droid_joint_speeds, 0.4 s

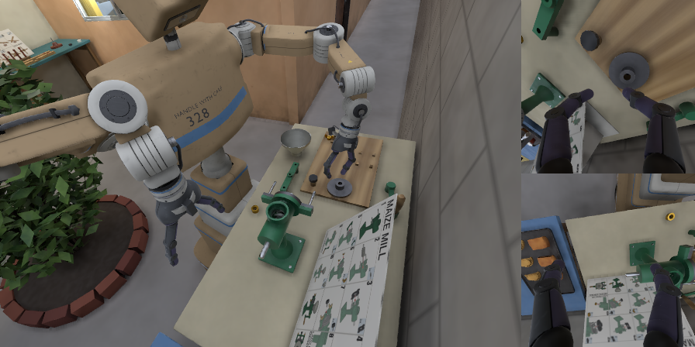R joints 134 48 -114 121 -84 28 69, 329 -319 298, 0 0 -100, 0 100 0, 126, tips 0 -74 146, 0 74 147. L joints 89 19 -102 69 -67 15 23, 458 147 113, -5 -27 -96, 48 84 -26, 43, tips 0 30 146, 0 -30 146. Torso joints 511. Base. Camera 656 -426 754, -48 50 -72, 81 58 -14

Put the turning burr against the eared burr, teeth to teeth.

[0.00, 0.00, 0.00, 0.00, 0.00, 0.00, 0.00, 0.00, 0.000, 0.000, 0.000, 0.000, 0.000, 0.000, 0.04, -0.42, -0.32, -0.33, -0.15, -0.16, -0.13, 0.65, 0.000, 0.000, 0.000, 0.000, 0.000, 0.000, 0.000, 0.000, 0.000, 0.000]
